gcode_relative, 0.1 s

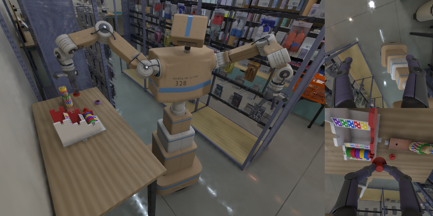R -92 -683 226, 1 0 -100, -94 -33 0, 11, tips 0 -13 145, 0 15 146. L 451 280 236, 0 0 -100, 0 -100 0, 126, tips 0 75 146, 0 -74 147. Base. Camera 896 -543 772, -73 33 -60, 38 92 5

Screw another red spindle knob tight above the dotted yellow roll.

T1 G91 G1 X0.0 Y0.0 Z0.0 A0.0 B0.0 C0.0 S0.0
M100 (base) -25.5 -7.8 0.4
